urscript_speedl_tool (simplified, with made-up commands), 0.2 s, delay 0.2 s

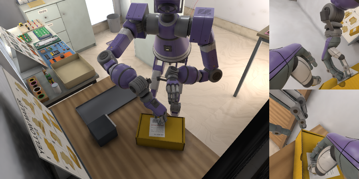R 64 796 565, 2 100 -2, 78 -2 -62, 20, tips 15 29 124, 21 64 125, 4 64 125, -13 65 122. L 129 743 633, -9 47 -88, 5 88 47, 27, tips 15 -26 124, 21 -68 125, 4 -68 125, -13 -68 121. Base. Camera 883, -6 71 70, 100 8 0

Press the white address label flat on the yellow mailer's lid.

right: speedl(in_tool([-0.034, -0.083, -0.112, 0.00, 0.00, 0.00]), a=5)
right: rq_move(119)
right: set_thumb([0.000, -0.013, 0.000])
right: set_index([0.000, 0.007, 0.000])
right: set_middle([0.000, 0.027, 0.000])
right: set_ring([0.000, 0.026, 0.000])
left: speedl(in_tool([0.000, 0.000, 0.000, 0.00, 0.00, 0.00]), a=5)
left: rq_move(182)
left: set_thumb([0.000, 0.000, 0.000])
left: set_index([0.000, 0.000, 0.000])
left: set_middle([0.000, 0.000, 0.000])
left: set_ring([0.000, 0.000, 0.000])
set_base([0.000, 0.000, 0.00])
